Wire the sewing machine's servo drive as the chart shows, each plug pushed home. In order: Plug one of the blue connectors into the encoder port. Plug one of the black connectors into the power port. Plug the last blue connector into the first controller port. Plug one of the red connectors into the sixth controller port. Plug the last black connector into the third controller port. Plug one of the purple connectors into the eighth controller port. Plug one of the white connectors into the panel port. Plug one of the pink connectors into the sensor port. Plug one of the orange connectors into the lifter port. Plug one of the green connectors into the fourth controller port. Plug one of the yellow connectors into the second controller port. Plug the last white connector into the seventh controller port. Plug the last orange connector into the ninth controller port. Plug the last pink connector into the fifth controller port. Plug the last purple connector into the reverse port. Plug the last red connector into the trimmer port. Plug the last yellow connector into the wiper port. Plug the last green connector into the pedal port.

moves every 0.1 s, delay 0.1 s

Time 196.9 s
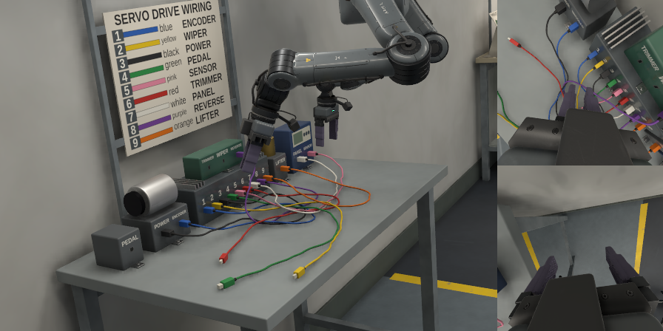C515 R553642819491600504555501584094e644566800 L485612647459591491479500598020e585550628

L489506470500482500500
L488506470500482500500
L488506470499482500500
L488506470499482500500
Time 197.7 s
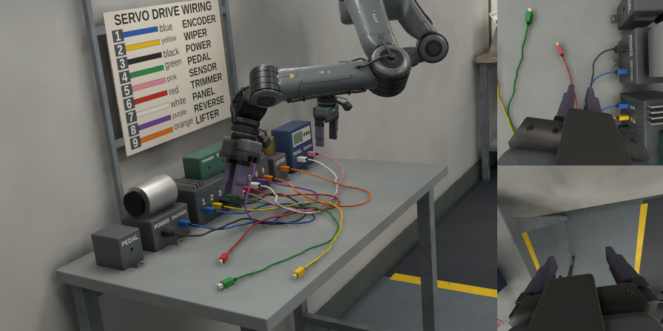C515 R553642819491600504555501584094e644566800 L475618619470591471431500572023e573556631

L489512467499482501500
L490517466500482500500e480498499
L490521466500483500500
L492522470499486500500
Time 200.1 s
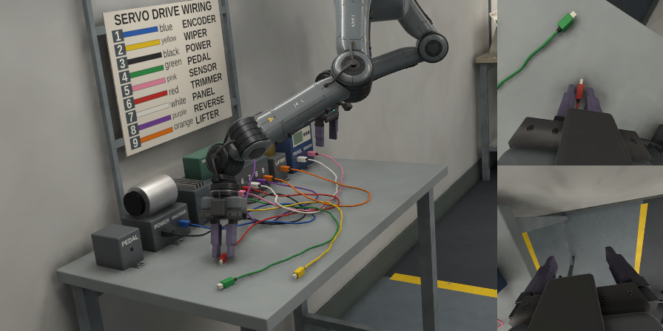C515 R553642819492600504555501584094e644566800 L469643591488591459404500527023e553557632

hold
hold
hold
hold
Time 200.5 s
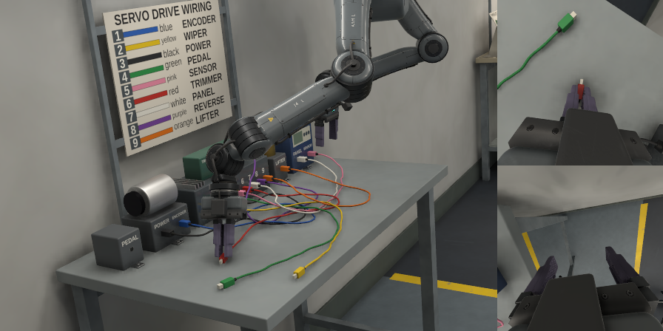C515 R553642819492600504555501584094e644566800 L469643591488591459404500527011e553557632

hold
L501493501
L501484502500501500500
L500475503500506500500e509495492
L498470504500511500500
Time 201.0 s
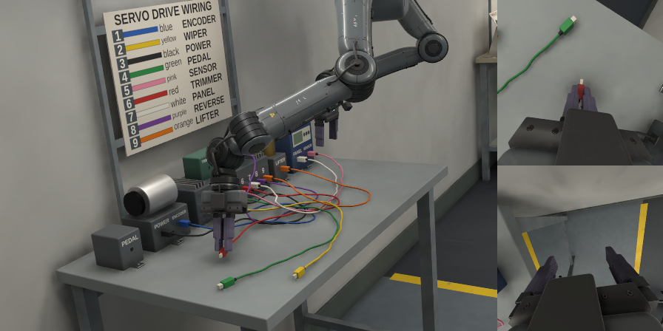C515 R553642819492600504555501584094e644566800 L469638592487591460404500529011e555557632

L499468506500515499500
L500469510500517499500
L502473515500518500500
L503478519500518500500
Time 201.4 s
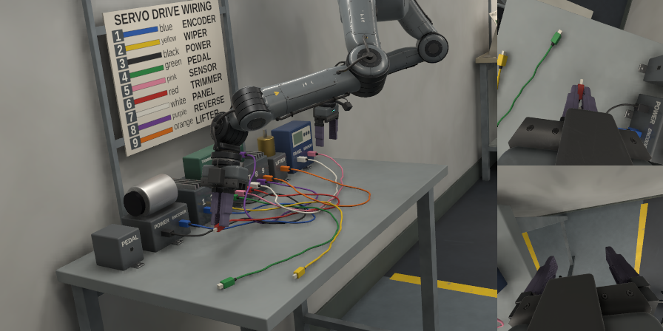C515 R553642819492600504555501584094e644566800 L469624595479591463414500551011e561554628

L505483522500518500500
L505487524500518500500
L505491524500518500500
L505493524501518500500e512491493
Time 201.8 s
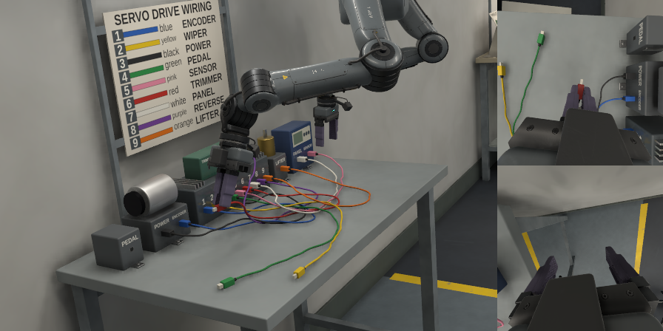C515 R553642819492600504555501584094e644566800 L471617605469590470431500573011e568552626

L506495525501518499500
L506496525500518499500
L506497525500518500500
L507498525501518500500
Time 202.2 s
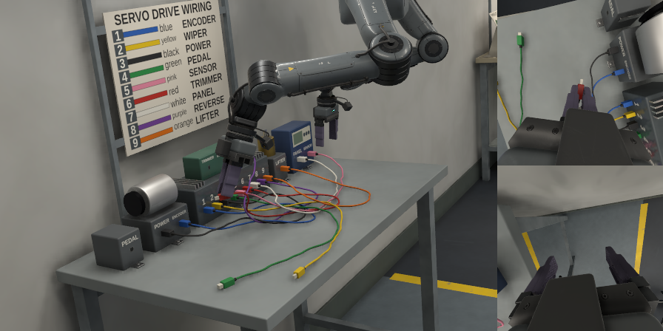C515 R553642819492600504555501584094e644566800 L472615617463591480454501589011e573548624

L507497525501518500500
L506497524500518500500
L506498524500518500500
L507498525500518500500
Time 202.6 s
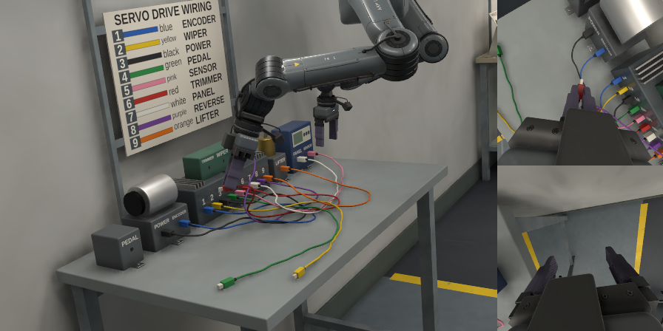C515 R553642819492600504555501584094e644566800 L475614628459591492481500598011e578546623

L507497526500518500500
L507497526501518500500
L506497527501518500500
L506498528500518500500
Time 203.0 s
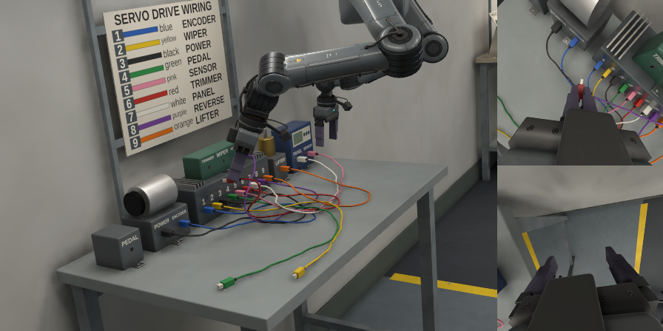C515 R553642819492600504555501584094e644566800 L477612640458591504509500600011e580544622

L504498529500518500500e492494495
L501498531500518500500
L497498532500518500500
L494499532501517500500
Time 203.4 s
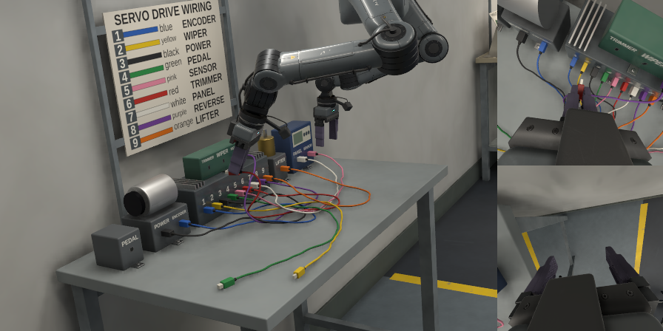C515 R553642819492600504555501584094e644566800 L478612653460591515536501593011e577542620

L490500529501515499500
L488501525500512499500
L488501518500508500500
L491501512500504500500
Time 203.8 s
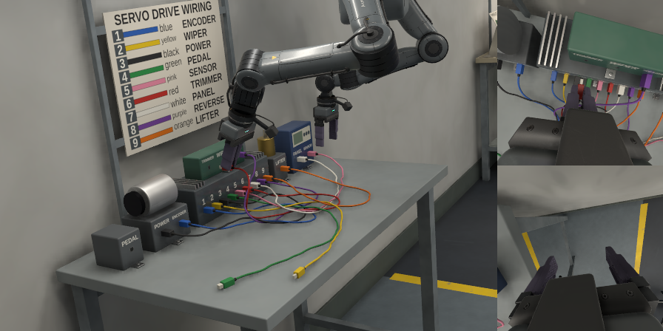C515 R553642819491600504555501584094e644566800 L472612665465591523555500583011e565542618

R501500500 L494501507
L496500504
L498500502
hold
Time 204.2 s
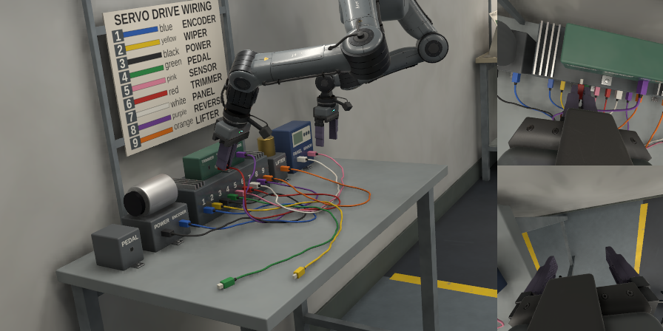C515 R553642819491600504555501584094e644566800 L470612668466591524557500582011e560543619

hold
hold
L497501500
L493502501499500499500
L492501502
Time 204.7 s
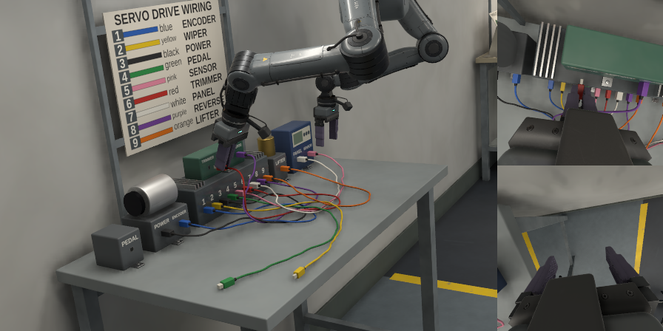C515 R553642819492600504555501584094e644566800 L469612668466591524557500582011e559543619

L492500503
L494500504
L494500504
L494499505
